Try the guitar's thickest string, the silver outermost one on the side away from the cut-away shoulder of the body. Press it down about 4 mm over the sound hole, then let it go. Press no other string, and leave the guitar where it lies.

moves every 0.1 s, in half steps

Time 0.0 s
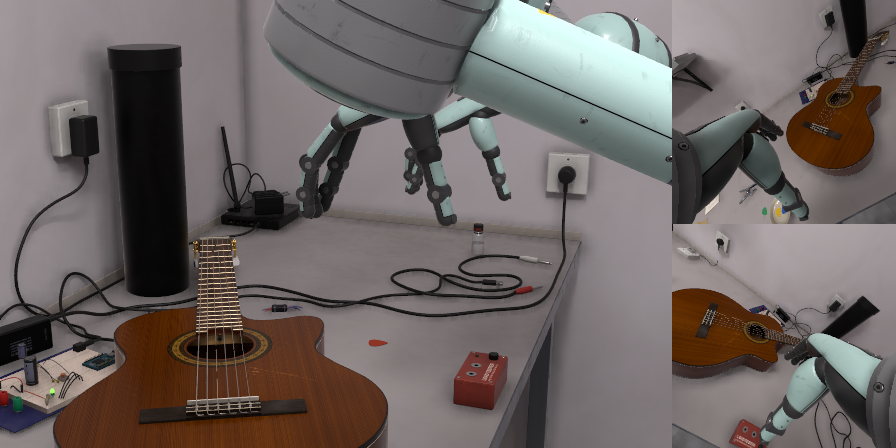C516 R539568538500600500407500536096t515488623i521606624m504606625r487607622e633552562 L509552452499600501593501464096t515512623i521394624m504394625r487393622e510503364

R504500499t503501500m500499500r500499500 L503500497
Rt499509501m500486501r500491501 L504498499
Rt497520503r499486503
Rt496531503m499488502r496486502
R504498499t499532500m499486499r496486501
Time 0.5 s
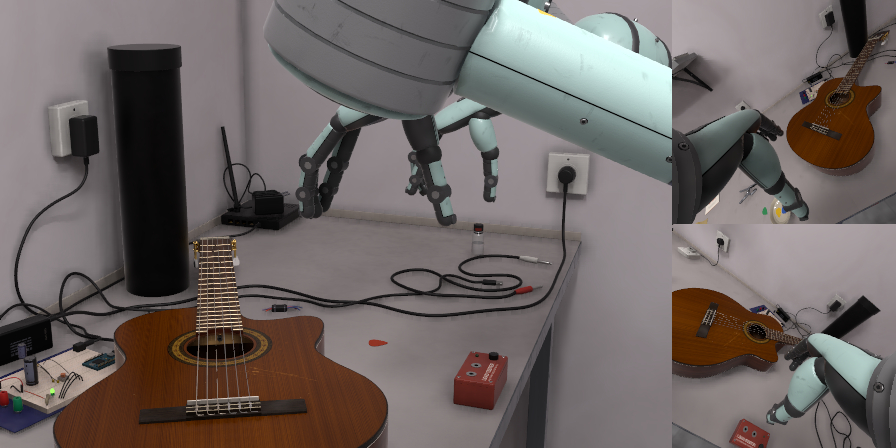C516 R539568538500600500407500536071t513513627i521606624m503592627r485592624e633552562 L509552452499600501593501464096t515512623i521394624m504394625r487393622e510503364

Rt502533496m500486499r498486500
Rt505532492m501486498r501486500
Rt505529490m501487497r502487499
Rt505526489m501487497r502487498
Rt504518491m501487496r502487497
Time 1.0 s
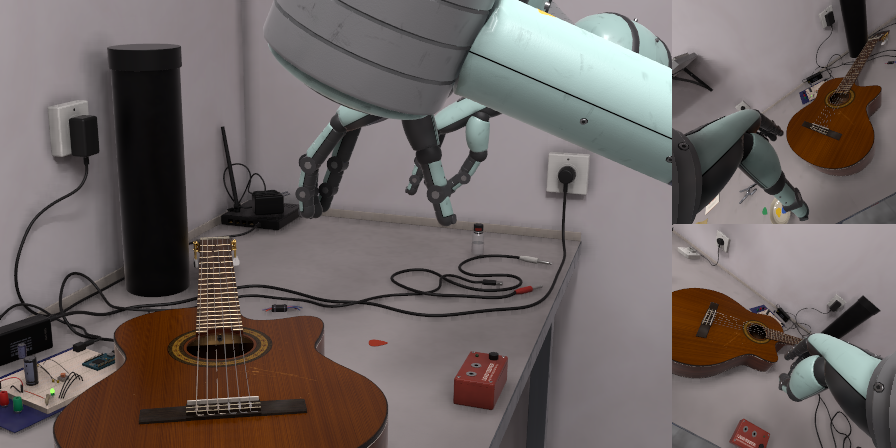C516 R539568538500600500407500536013t519559614i521606624m504569623r486570623e633552562 L509552452499600501593501464096t515512623i521394624m504394625r487393622e510503364

Rm500488495r501487496
Rm500488494r501488496
Rm500489494r501488495
Rm500489493r502489494
Rm500490493r502489494
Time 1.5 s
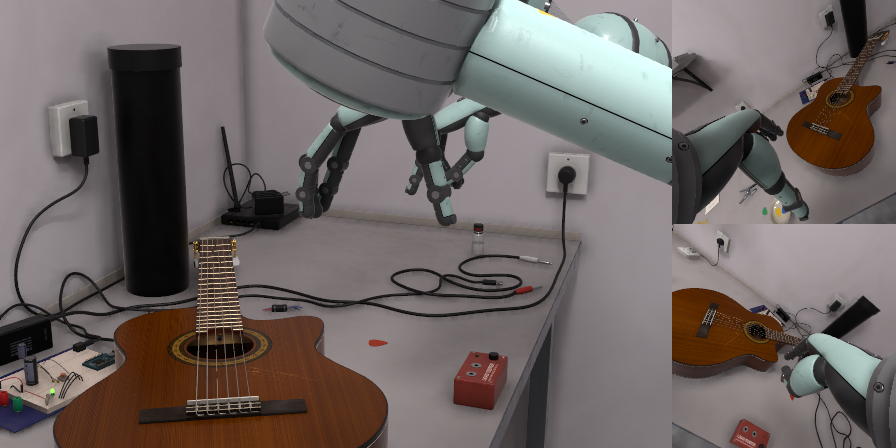C516 R539568538500600500407500536000t521566610i521606624m504550613r488550615e633552562 L509552452499600501593501464096t515512623i521394624m504394625r487393622e510503364

Rm501490492r502489493
R506496501m501491492r501490493
Rm501492492r501490492
R506498499m500492491r501491492
Rm500493491r501492491
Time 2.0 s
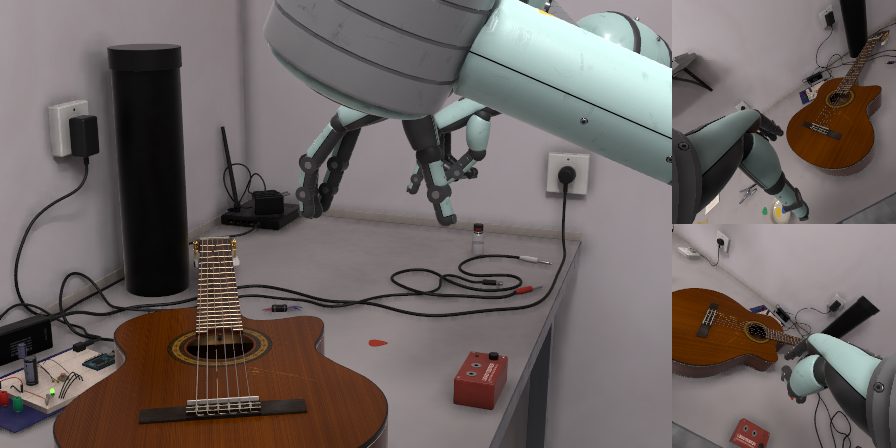C516 R539568538500600500407500536000t521566610i521606624m506536600r490534603e633552562 L509552452499600501593501464096t515512623i521394624m504394625r487393622e510503364

Rm500494491r501492491
R498498500m500494490r501493491
R481500496500506500500m500495490r501494490
R459502492500510500500t500501499m500496491r501494490
R435504487500514500500m500498493r501497492
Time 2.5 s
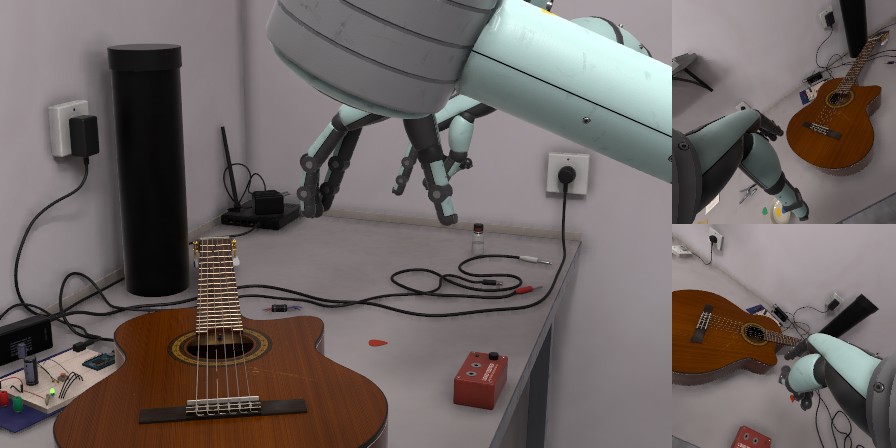C516 R532568537500600500409500541000t521566610i521606624m506528586r492524587e626555561 L510551452499600501593501464096t515512623i521394624m504394625r487393622e510503364

R420508485500518500500m500499494r500499494
R411514481500520500500t500501499m500500495r500500495
R407518482502520501500t500501499m500501496r500500496
R407524482502522501500t500501499m500501496r500501496
R407530482500522502500t500501499m500501496r500501496
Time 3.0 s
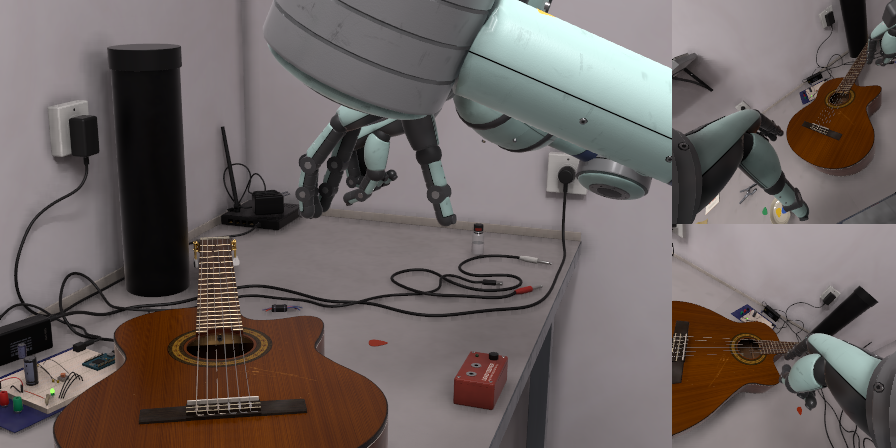C516 R507573532500600500418500558000t522567609i521606624m506529579r492524579e597562553 L509552452499600501593501464096t515512623i521394624m504394625r487393622e510503364

R407536482500522502500m500501496r500501496
R409542483502522501500m500502496r500501496
R414548484502522501500m500502496r500501496
R416554485500522502500m500502497r500502497
R421560486500522502500m500502496r500502497e428502433
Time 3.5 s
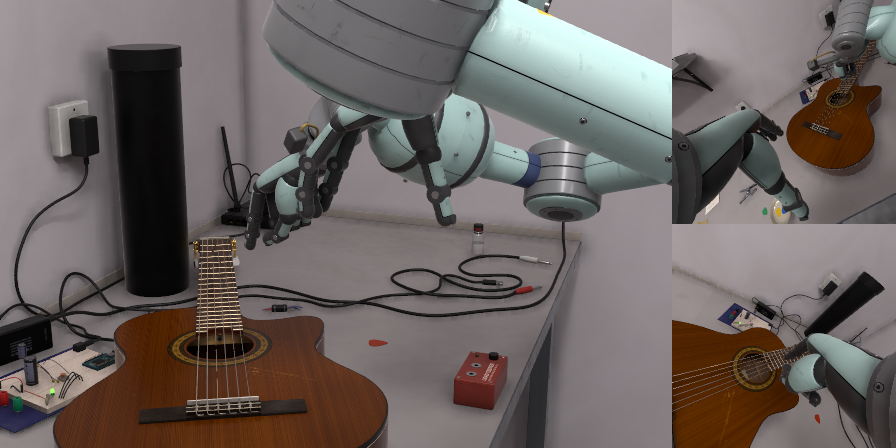C516 R482586528501600499432501573000t522568608i521606624m506532574r492526573e576565538 L509552452499600501593501464096t515512623i521394624m504394625r487393622e510503364

R427564487500522502500m500502496r500502497
R436562489500520502500m500502496r500502496
R449560492500518502500m500502497r500502496 L504500499
R463552493500514502500m500502497r499502497
R474542494500512502500m500502497r499502497
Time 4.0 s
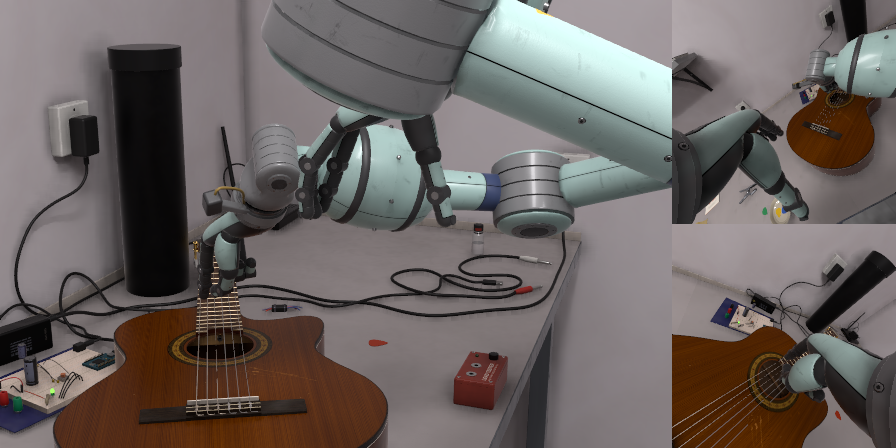C516 R466602525501600499445501583000t522568608i521606624m505536568r491529567e563566523 L509552452499600501593501464096t515512623i521394624m504394625r487393622e510502364

R485530497500508502500m500502497r499502497
R493518498500504502500m500503497r500502497
R500510498500504502500r500502497
R502504500m500503498r500503497
hold
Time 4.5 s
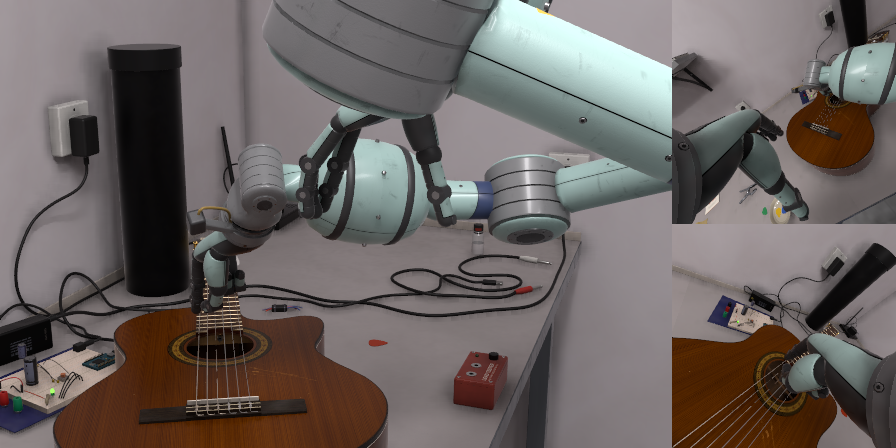C516 R463606525500600500448500586000t522568608i521606624m505539565r491533563e560567518 L509552452499600501593501464096t515512623i521394624m504394625r487393622e510503364

Rm500501499r500503498
Rr500503498
Rr500503498
Rr499502498
hold
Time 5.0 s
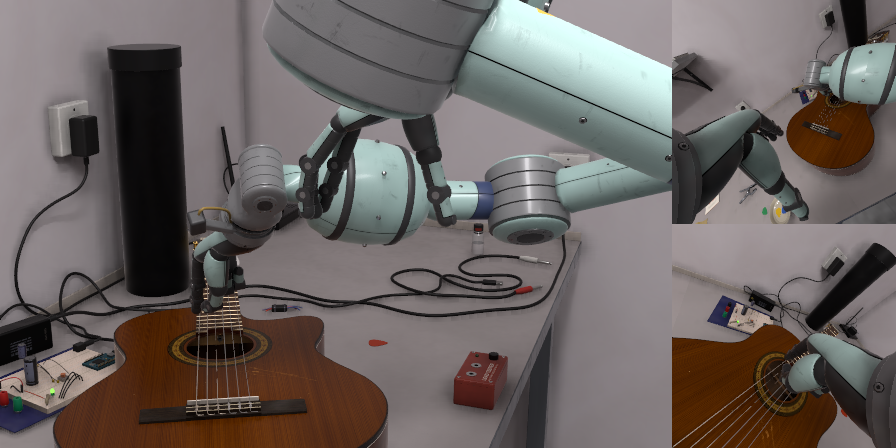C516 R463606525500600500448500586000t522568608i521606624m505540564r490537559e561567518 L509552452499600501593501464096t515512623i521394624m504394625r487393622e510503364

R506500499
R506514499
R507526496
R507528496
R505524497
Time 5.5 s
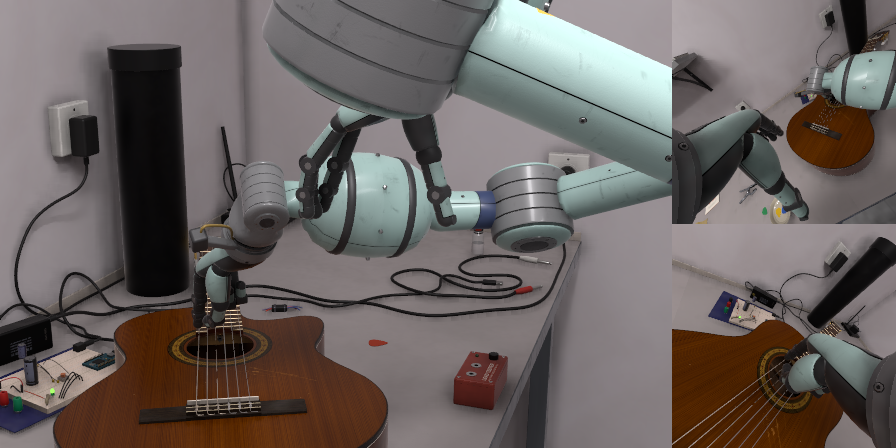C516 R464612525500600500448501586000t522568608i521606624m505540564r490538559e561569518 L509552452499600501593501464096t515512623i521394624m504394625r487393622e510503364

R506518499
R506512499
R506508499
R505506497
R503504497
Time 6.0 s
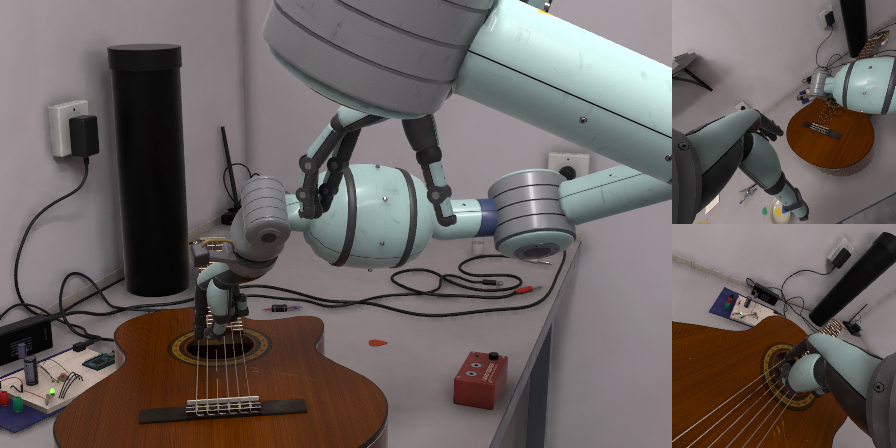C516 R464615525500600500448500586000t522568608i521606624m505540564r490538559e562571517 L509552452499600501593501464096t515512623i521394624m504394625r487393622e510503364

R504502499
R506500499
hold
hold
hold
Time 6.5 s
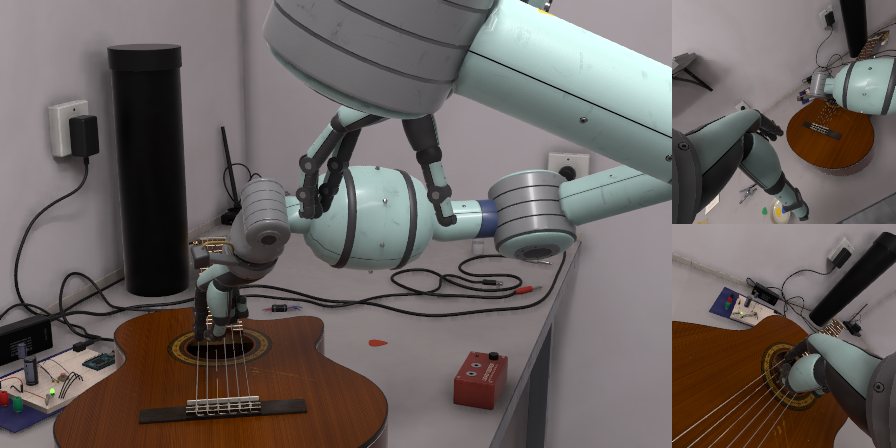C516 R464616525500600500448500586000t522568608i521606624m505540564r490538559e562571517 L509552452499600501593501464096t515512623i521394624m504394625r487393622e510503364

R504500499
R504502499
R503504497
hold
hold
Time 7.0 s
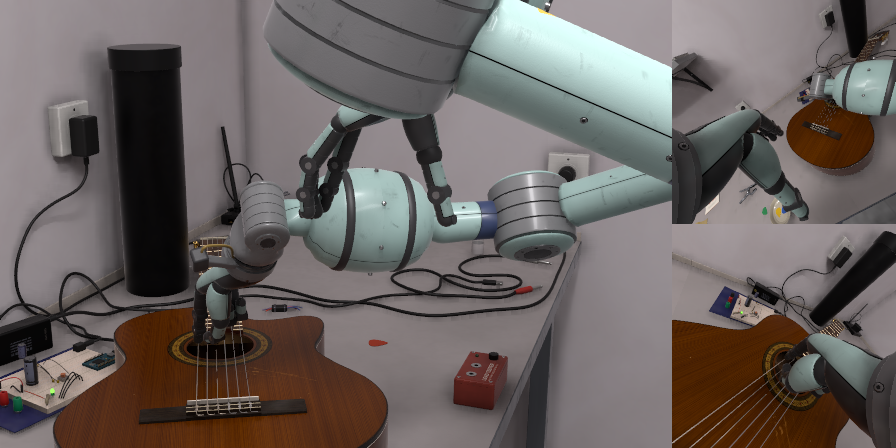C516 R464616524500600500448500586000t522568608i521606624m505540564r490538559e562571517 L509552452499600501593501464096t515512623i521394624m504394625r487393622e510503364

R506500499
hold
hold
R504494499
R504486499
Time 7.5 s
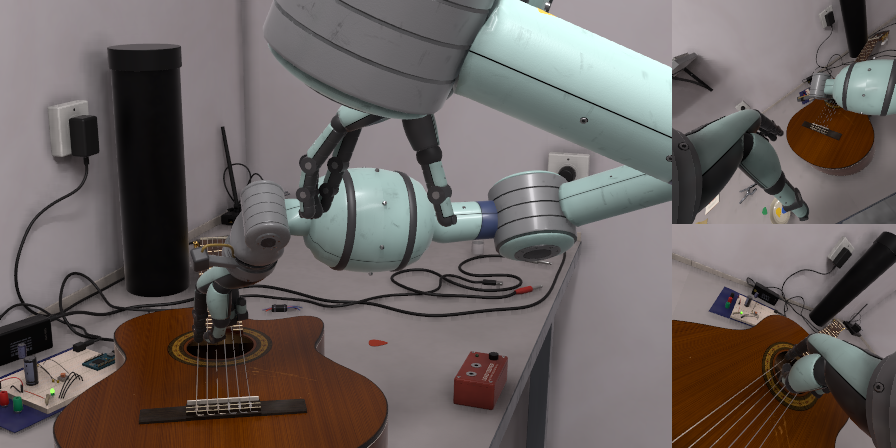C516 R464616525500600500448500586000t522568608i521606624m505540564r490538559e562571517 L509552452499600501593501464096t515512623i521394624m504394625r487393622e510503364

R506474499
R508460500
R514440499e486468503
R523422501
R535418502
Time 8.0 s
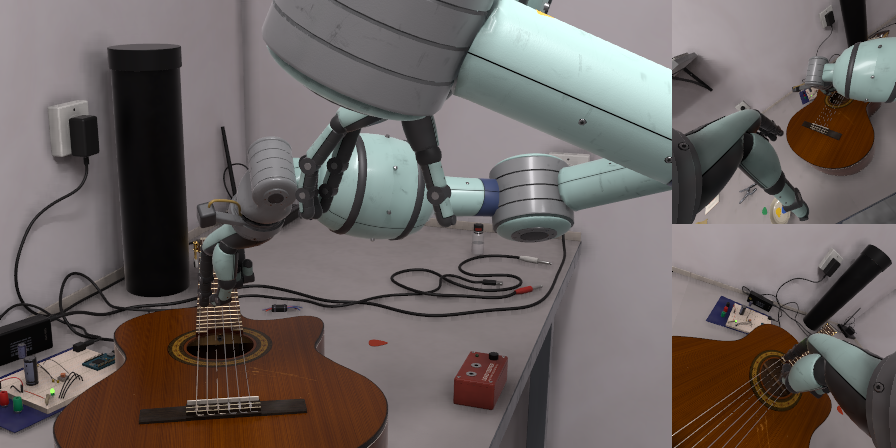C516 R467602525500600500448500586000t522568608i521606624m505540564r490538559e562567521 L509552452499600501593501464096t515512623i521394624m504394625r487393622e510503364

R546426503
R554440503
R556454503
R548470501
R535480500
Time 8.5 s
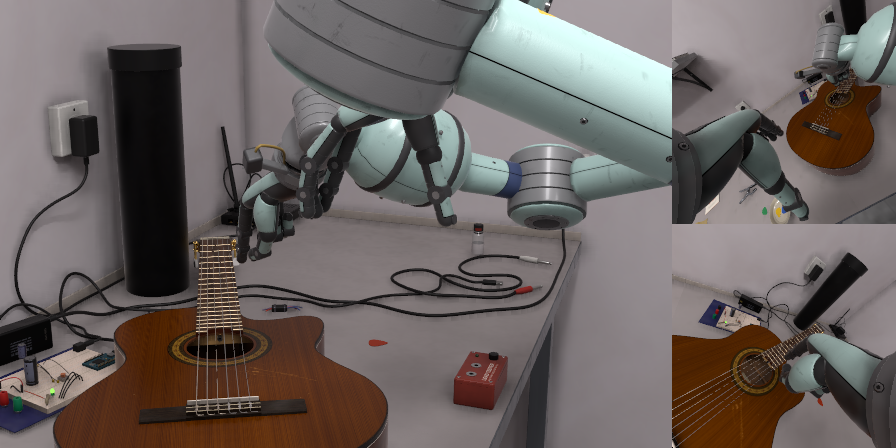C516 R480589526500600500448500586000t522568608i521606624m505540564r490538559e569566531 L509552452499600501593501464096t515512623i521394624m504394625r487393622e510503364

R520488499
hold
R504500499
hold
Rt496481510i500485503m500498517r500497516
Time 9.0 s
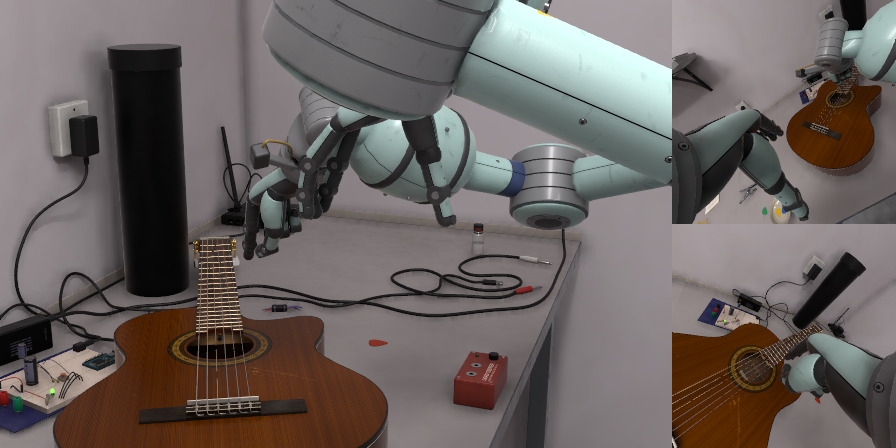C516 R481588526500600500448500586000t522567609i521605624m505540564r490537559e570566532 L509552452499600501593501464096t515512623i521394624m504394625r487393622e510503364

R504498499t493449516i500476502m499522554r499517552 L504498499
Rt493447514i500483500m499546558r498549559
Rt497458506i500497498m499548538r498553541
Rt500478501i500508499m499528509r499533512
Rt500483500i500510500m500518501r500518501
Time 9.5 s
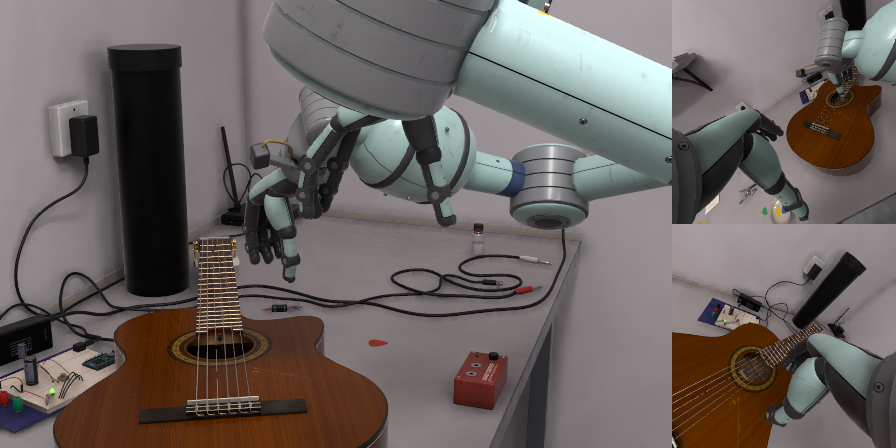C516 R481588526500600500448500586066t516507625i521590625m504585624r488585621e570566532 L509552452499600501593501464096t515512623i521394624m504394625r487393622e510503364

Rt499485499i500509500m500515500r500513500
Rt500490500i500509500m500516501r500514500
Rt500491499i500511499m500512500r500511500
Rt500492499m500508500
Rr500505500
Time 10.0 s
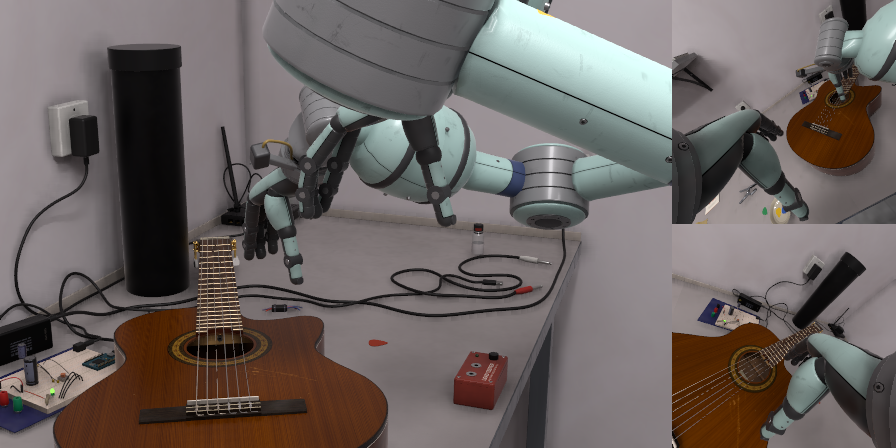C516 R481588526500600500448500586096t515490624i521606624m504606625r488603622e570566532 L509552452499600501593501464096t515512623i521394624m504394625r487393622e510503364

Rr500504500
hold
hold
hold
hold
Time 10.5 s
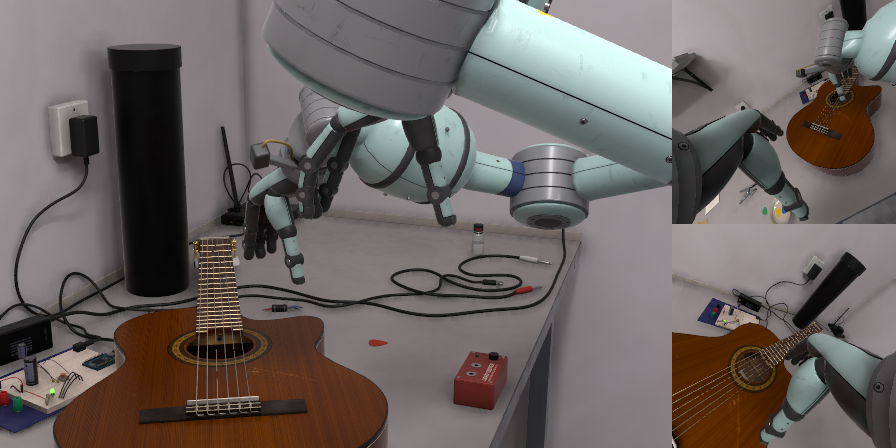C516 R481588526500600500448500586096t515488623i521606624m504606625r488607622e570566532 L509552452499600501593501464096t515512623i521394624m504394625r487393622e510503364

hold
hold
hold
hold
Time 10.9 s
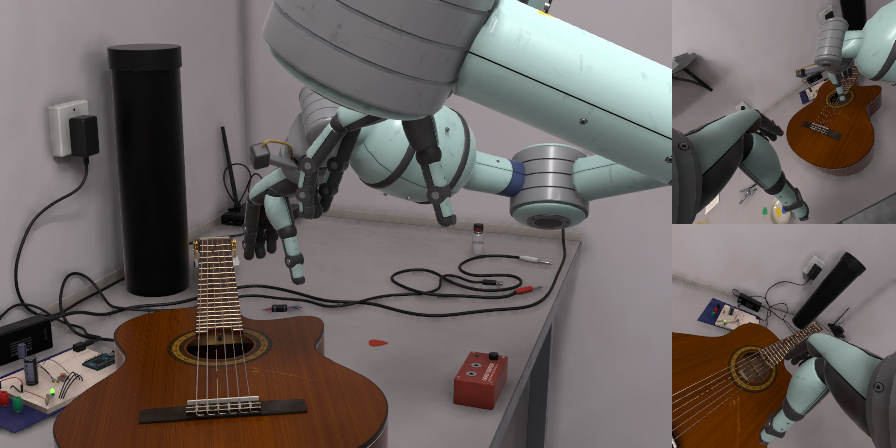C516 R481588526500600500448500586096t515488623i521606624m504606625r488607622e570566532 L509552452499600501593501464096t515512623i521394624m504394625r487393622e510503364

hold
hold
hold
hold
hold
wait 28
done
